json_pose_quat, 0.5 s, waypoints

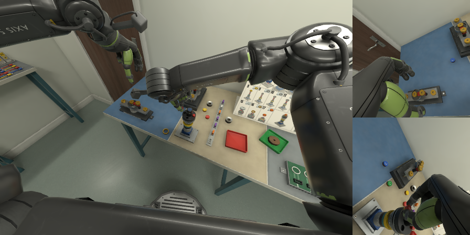R 453 21 184, 1 -33 -94, 100 -4 3, 1, tips 16 35 123, 16 57 125, 6 45 63, -11 43 56, -22 41 51. L 482 200 313, 0 0 -100, -100 1 0, 63, tips 15 -7 125, 24 -85 126, 6 -86 126, -10 -41 66, -22 -39 60. Base. Head 6 50. Camera 100 9 545, 63 6 -77, 10 -99 0
{"right": {"position": [0.453, 0.021, 0.184], "rotation": [0.125, 0.714, 0.680, -0.110], "gripper": 0.001, "thumb": [0.016, 0.035, 0.123], "index": [0.016, 0.057, 0.125], "middle": [0.006, 0.045, 0.063], "ring": [-0.011, 0.043, 0.056], "little": [-0.022, 0.041, 0.051]}, "left": {"position": [0.482, 0.200, 0.313], "rotation": [0.001, 0.705, -0.709, -0.001], "gripper": 0.063, "thumb": [0.015, -0.007, 0.125], "index": [0.024, -0.085, 0.126], "middle": [0.006, -0.086, 0.126], "ring": [-0.010, -0.041, 0.066], "little": [-0.022, -0.039, 0.060]}, "base": [0.000, 0.000, 0.000], "head": [0.101, 0.880]}

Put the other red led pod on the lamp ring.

{"right": {"position": [0.453, 0.020, 0.184], "rotation": [0.126, 0.714, 0.680, -0.109], "gripper": 0.000, "thumb": [0.016, 0.045, 0.121], "index": [0.018, 0.046, 0.121], "little": [-0.021, 0.041, 0.052]}, "left": {"rotation": [0.001, 0.705, -0.710, -0.001], "gripper": 0.064, "thumb": [0.015, -0.006, 0.124], "ring": [-0.010, -0.040, 0.065]}, "base": [0.000, 0.000, 0.001]}
